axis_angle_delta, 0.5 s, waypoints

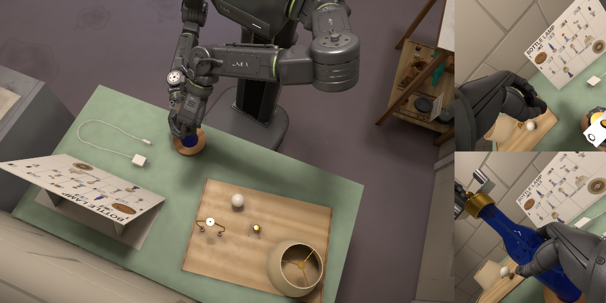R 434 -2 133, 24 97 -3, 97 -24 1, 47, tips 13 7 105, 18 67 106, 3 67 106, -10 68 103, -23 76 91. L 491 65 327, 0 -1 -100, -99 -14 0, 22, tips 12 -21 104, 20 -52 105, 6 -57 105, -9 -36 47, -18 -35 43. Base. Camera 789 371 1126, -33 -20 -92, -56 83 2

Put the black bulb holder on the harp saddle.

right position: 0.0 0.0 0.0; rotation: -0.28 0.07 0.96 0.5; gripper: 3.3; thumb: -0.1 2.9 -0.4; index: 0.0 -1.6 -0.2; middle: 0.0 -1.0 -0.2; ring: 0.1 -0.7 -0.1; little: 0.0 -0.2 0.1
left position: -6.1 -8.2 -0.2; rotation: 0.23 0.97 -0.06 0.3; gripper: 0.8; thumb: 0.3 -2.1 -0.6; index: -0.2 1.1 -0.4; middle: 0.0 1.0 -0.4; ring: 0.1 0.1 0.1; little: 0.0 0.0 0.0
base: 0.0 0.0 0.0
